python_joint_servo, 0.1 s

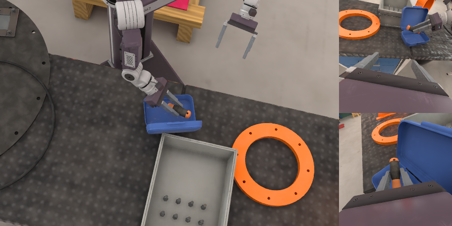R joints 22 61 111 117 46 9, 538 -202 87, 64 43 -64, 56 -83 0, 32. L joints 19 44 127 97 48 12, 453 120 159, 42 -63 -65, -83 -56 0, 110. Torso joints 844. Camera 999 -709 1576, -28 29 -91, 55 83 9
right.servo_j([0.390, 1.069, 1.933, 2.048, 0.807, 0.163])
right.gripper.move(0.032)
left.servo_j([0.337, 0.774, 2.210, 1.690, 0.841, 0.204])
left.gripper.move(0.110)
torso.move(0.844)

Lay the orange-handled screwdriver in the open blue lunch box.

right.servo_j([0.366, 1.084, 1.892, 2.019, 0.803, 0.189])
right.gripper.move(0.023)
left.servo_j([0.338, 0.774, 2.212, 1.690, 0.842, 0.203])
